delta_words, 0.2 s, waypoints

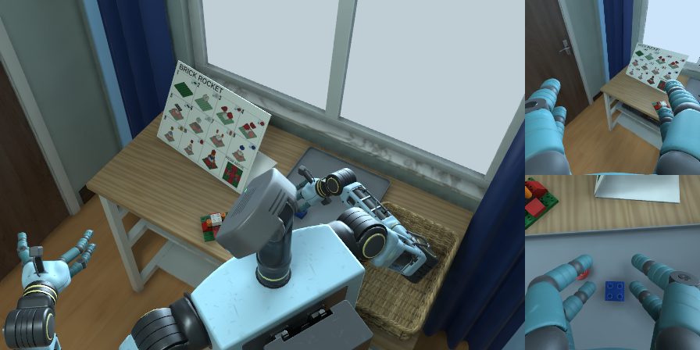R 112 1382 1072, -52 78 35, 57 1 82, 42, tips 19 -29 132, 19 29 131, -19 29 132, -19 -29 131. L -420 955 620, -10 27 96, 99 6 9, 112, tips 19 66 131, 19 -66 131, -19 -66 131, -19 66 131. Base. Camera 1467, 0 76 64, 100 0 0

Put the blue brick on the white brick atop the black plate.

R right 8 down 17 away 2 tipaway 1 cw 2 open 1i500500500m500500500r500500500 L left 1 tipaway 0 B500500500
